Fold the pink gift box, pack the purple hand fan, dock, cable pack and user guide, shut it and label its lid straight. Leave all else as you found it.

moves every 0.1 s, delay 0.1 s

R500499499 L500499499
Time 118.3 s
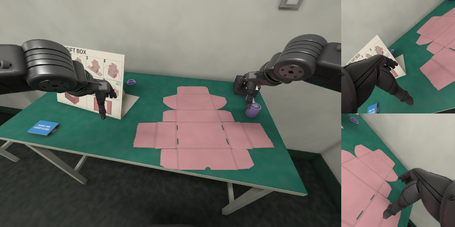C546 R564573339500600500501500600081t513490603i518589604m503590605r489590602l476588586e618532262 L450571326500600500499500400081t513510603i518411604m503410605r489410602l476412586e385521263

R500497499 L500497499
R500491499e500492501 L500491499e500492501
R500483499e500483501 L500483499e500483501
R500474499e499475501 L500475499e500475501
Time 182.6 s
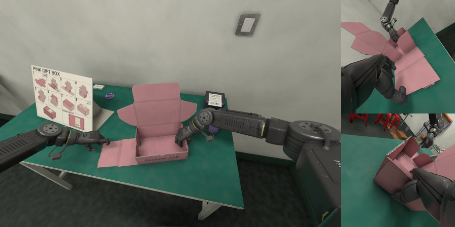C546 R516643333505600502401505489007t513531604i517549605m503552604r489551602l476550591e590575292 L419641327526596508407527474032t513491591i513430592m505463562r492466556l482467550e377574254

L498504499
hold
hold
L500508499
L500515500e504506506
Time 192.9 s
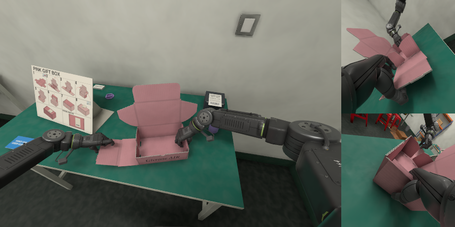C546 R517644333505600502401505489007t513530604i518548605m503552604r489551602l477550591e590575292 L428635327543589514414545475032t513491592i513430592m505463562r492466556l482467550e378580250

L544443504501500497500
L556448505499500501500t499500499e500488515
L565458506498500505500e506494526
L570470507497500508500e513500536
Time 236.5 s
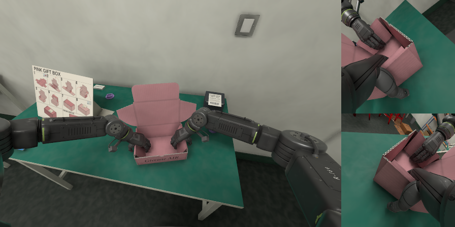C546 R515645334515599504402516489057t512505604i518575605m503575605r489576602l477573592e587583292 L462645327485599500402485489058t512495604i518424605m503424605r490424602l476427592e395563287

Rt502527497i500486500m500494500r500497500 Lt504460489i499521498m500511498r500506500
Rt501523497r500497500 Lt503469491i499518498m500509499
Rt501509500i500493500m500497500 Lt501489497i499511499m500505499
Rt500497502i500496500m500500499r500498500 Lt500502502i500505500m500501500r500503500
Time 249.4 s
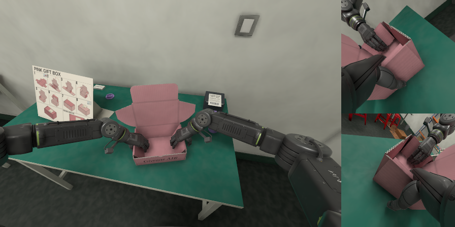C546 R515644334506600503401506490062t513510605i518585605m503585605r490584602l477577591e589585290 L462645328494600503401494490033t513475606i518429607m504429605r490428602l477423591e392565284

Rt499503500 Lr500498500
Rt499503500 Lr500497500
hold
Rt500502500 Lr500499500
Rt500502500 Lr500502500
Lr500503500
Rt500502500 Lr500502500
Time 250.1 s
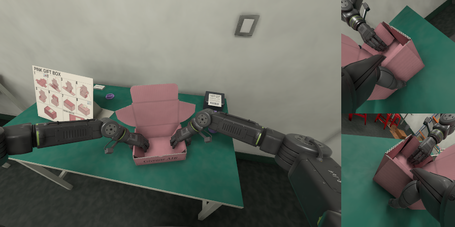C546 R515644334506600503401506490058t512514605i518585605m503585605r490584602l477577591e589585290 L462645328494600503401494490033t513475606i518430607m504429605r490428602l477423591e392565284

Lr500498500
Rt500502500
Rt500502500
Lr500501500
Rt500502500 Lr500503500
Rt500502500
Lr500499500
Rt500502500 Lr500497500
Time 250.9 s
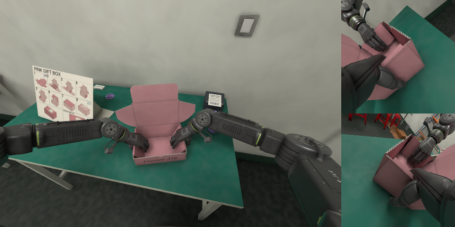C546 R515644334506600503401506490055t513518605i518585605m503585605r490584602l477577591e589585290 L462645328494600503401494490033t513475606i518430607m504429605r490428602l477423591e392565284

hold
Rt500502500 Lr500501500
Rt500502500 Lr500504500
Rt500502500
Rt500502500 Lr500498500
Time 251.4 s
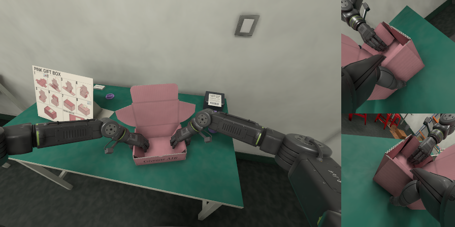C546 R515644334506600503401506490053t513520605i518585605m503585605r490584602l477577591e589585290 L462645328494600503401494490033t513475606i518430607m504429605r490428602l477423591e392565284

Rt500502500
Rt500502500
Rt500502500 Lr500501500
Rt500503500 Lr500504500
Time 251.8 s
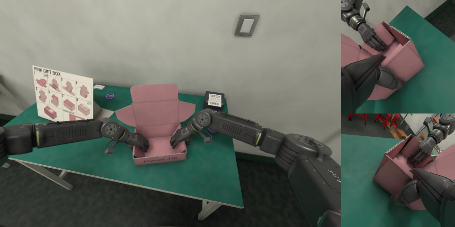C546 R515644334506600503401506490050t513522605i518585605m503585605r490584602l477577591e589585290 L462645328494600503401494490033t513475606i518430607m504429605r490425602l477423591e392565284

hold
Rt500502500 Lr500499500
Rt499502500 Lr500497500
hold
hold
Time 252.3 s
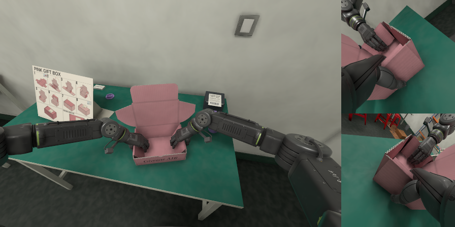C546 R515644334506600503401506490047t513526605i518585605m503585605r490584602l477577591e589585290 L462645328494600503401494490033t513475606i518430607m504429605r490426602l477423591e392565284

Rt500501500 Lr500502500
Rt500501500 Lr500503500
Rt500503500 Lr500502500
Lr500498500
Rt500503500
Rt500503500
Rt500503500 Lr500501500
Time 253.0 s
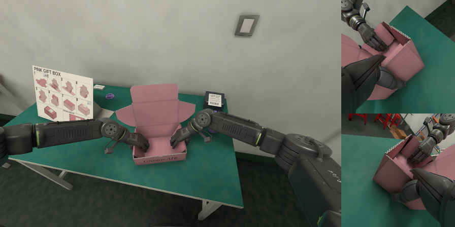C546 R515644334506600503401506490043t513530605i518585605m503585605r490584602l477577591e589585290 L462645328494600503401494490033t513475606i518430607m504429605r490425602l477423591e392565284

Rt500503500 Lr500503500
Rt499494500i500498500m500492500r500492500
Rt499488499i500489502m500484500r500484501 Lr500499500
Rt500488499i501483503m499487502r498485501 Lr500497500
Rt500495499i502485502m498493503r495487501
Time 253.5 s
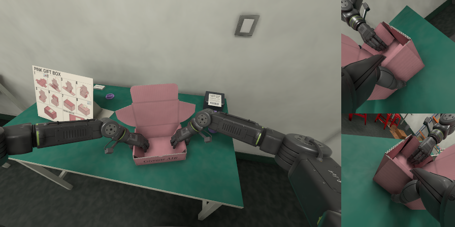C546 R515644334505600503401506490041t512522604i518576607m503575606r489574603l477577591e589585290 L462645328494600503401494490033t513475606i518430607m504430605r490426602l477423591e392565284

Rt500501500i501484501m497492503r495488501 Lr500501500
Rt500504500i501483499m497492502r496489501 Li499511499r500504500
Ri501483499m499490501r497489501
Rt500503500i501483498m502488500r500489500 Lr500498500
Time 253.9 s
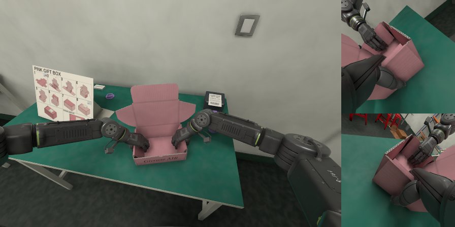C546 R514645333506600503401506489032t512523604i520567608m500568609r484566605l474576591e589585290 L462645328494600503401494490032t513474606i517430607m504430605r490428602l477423591e393565284

Rt501503500i501483497r501489499
hold
Rt501500500 Lr500501500
Lr500504500
hold
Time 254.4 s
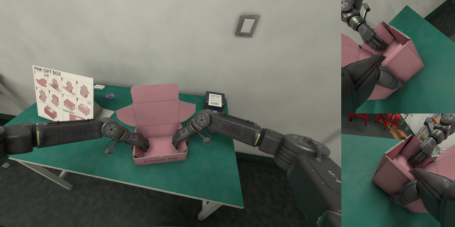C546 R514645333505600503401505489027t513524604i522563608m502565610r484563605l474576591e589585290 L462645328493600503401494490031t513474606i517430607m504430605r490426602l477423591e393565284

Rt501501500 Lr500499500
Rt501503500 Lr500496500
Rt501505499
R507508500t501506499 Lr500499500
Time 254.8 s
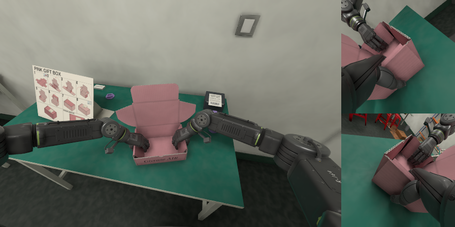C546 R514645333505600503401505489026t513525604i522563608m502565610r484563605l474576591e589585290 L462645328493600503401494490031t513474606i517430607m504431605r490425602l477423591e393565284

R507507500 Lr500505500
hold
R506506500 Lr500502500
Lr500496500
R506505500
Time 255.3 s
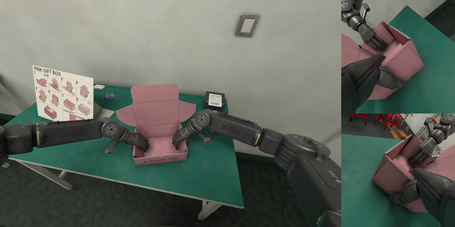C546 R514644333505600503401506489026t513526604i522563608m502565610r484563605l474576591e589585290 L462645328493600503401494490031t513474606i517431607m504431605r490429602l477423591e393565284

hold
Lr500503500
Lr500505500
Lr500504500
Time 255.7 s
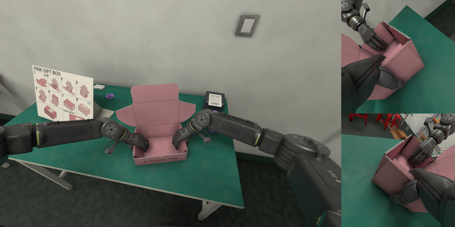C546 R514644333505600503401506489026t513526604i522563608m502565610r484563605l474576591e589585290 L462645327493600503401494490031t513474606i517431607m504431605r490428602l477423591e393565284

Lr500497500
hold
hold
Lr500501500
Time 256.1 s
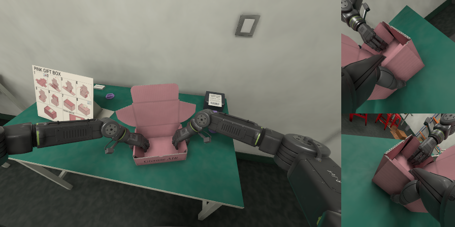C546 R514644333505600503401506489026t513526604i522563608m502565610r484563605l474576591e589585290 L462645328493600503401494490031t513474606i517431607m504431605r490425602l477423591e393565284

R506504500 Lr500505500
hold
R506503500 Lr500498500
hold
R506502500
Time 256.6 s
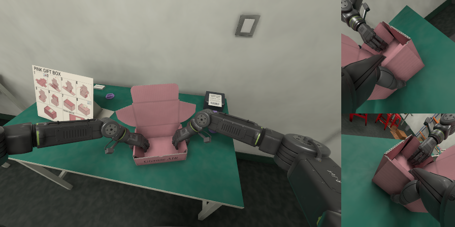C546 R514644333505600503401506489026t513526604i522563608m502565610r484563605l474576591e589585290 L462645327493600504401494490031t513474606i517431607m504431605r490428602l477423591e393565284

Lr500500499
R506502500 Lr500504500
R506501500
Lr500498500
hold
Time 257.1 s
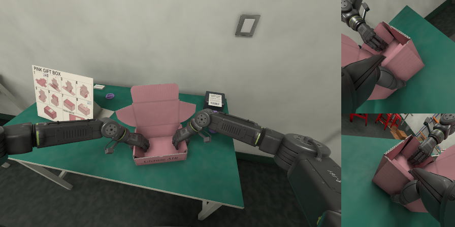C546 R514644333506600502401506489026t513526604i522564608m502565610r484563605l474576591e589585290 L462645327493600504401494490031t513474606i517431607m504431605r490429602l477423591e393565284

hold
Lr500501500
Lr500503500
hold
Lr500499500
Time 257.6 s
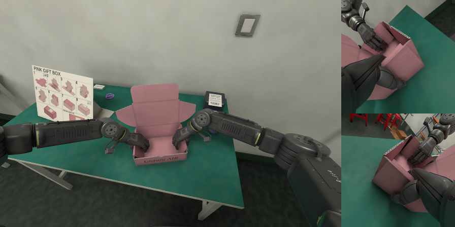C546 R514644333506600502401506489026t513526604i522564608m502565610r484563605l474576591e589585290 L462645327493600504401494490031t514474606i517431607m504431605r490428602l477423591e393565284

Lr500497500
Rt499493500i500503500m500502500r500503500
Rt499487499i499506499m500504498r501506499 Lr500500501
Rt498483499i498507499m501504498r502507498 Lr500503500
Rt499490499r502504498 Lr500505500
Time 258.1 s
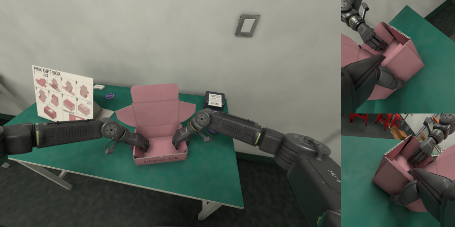C546 R515644333506600502401507489039t513518604i522569607m501570609r485569605l475577591e589585290 L462645327493600504401494490031t513474606i517431607m504431605r490425602l477423591e392565284

Rt500501501i499498500m502496499r501499499 Lr500503500
Rt501507501i500493501m501490500r500494500 Lr500497500
Ri501489501m501488500r498491501
hold
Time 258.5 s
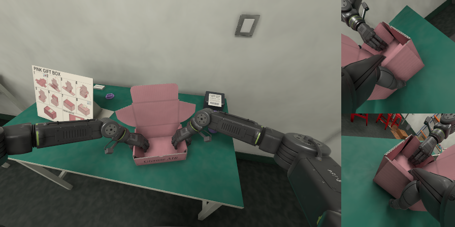C546 R515644333507600501401507489041t512516604i521569607m503570609r486568604l476577591e589584290 L462645327494600504401494490031t513474606i517431607m504431605r490427602l477423591e392565284

Lt502478490i500527493m500514498r500505500l500502501
Ri500499499m499499500r499500501 Lt503470482i500529491m500523496l500508501
Ri500501499m498500500 Lt504468480i500531490m500525495l500513501
Ri500503499m497500500r499501501 Lt504468481i499527491r500505499l501517500
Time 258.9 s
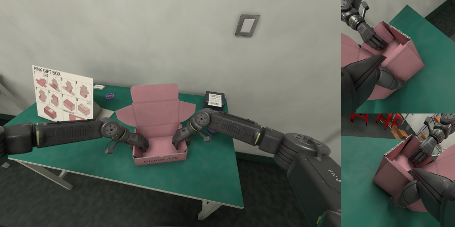C546 R515644333507600501401507489036t513518604i522566607m502567609r485566605l475576591e589584290 L462645327493600503401494489022t514474604i518439605m503439605r490430602l476429592e392565284

Rt500501500i500500499r499500500 Lt504468482m501519495r500505499l501517499
Rm499497500r499499499 L500509498i499523492r500505499l501513499
Ri500498500m501495500r499497498 Li501523492r500505500
R503500500500500499500 Lr500504500l502502500
